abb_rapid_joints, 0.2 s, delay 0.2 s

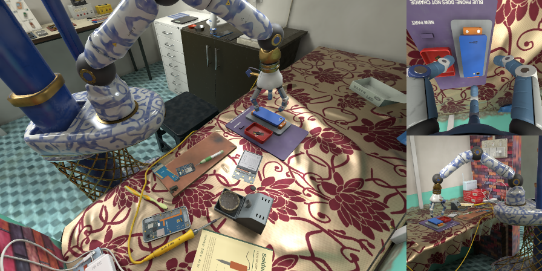R joints 12 47 18 80 -19 46 3, 653 -7 98, 17 -1 -99, 97 16 17, 82, tips 0 -50 147, 42 24 147, -42 24 147. Torso joints 455. Base. Camera 385 -590 541, 0 71 -71, 100 -6 -6
MoveAbsJ [11.7,46.8,17.8,80.3,-18.9,45.7,2.8], vmax, fine, tool0;
g_MoveTo 81.6;
Set_thumb [0.0,-49.5,147.0];
Set_index [41.9,24.2,147.1];
Set_middle [-42.0,24.4,147.1];
Set_torso [455.3];
Set_base [0.0,0.0,0.0];

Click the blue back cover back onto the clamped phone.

MoveAbsJ [11.7,31.9,14.4,102.9,-22.2,21.3,8.9], vmax, fine, tool0;
g_MoveTo 136.3;
Set_thumb [0.0,-77.9,146.4];
Set_index [68.0,39.1,146.3];
Set_middle [-68.0,39.4,146.2];
Set_base [-0.2,0.0,0.0];
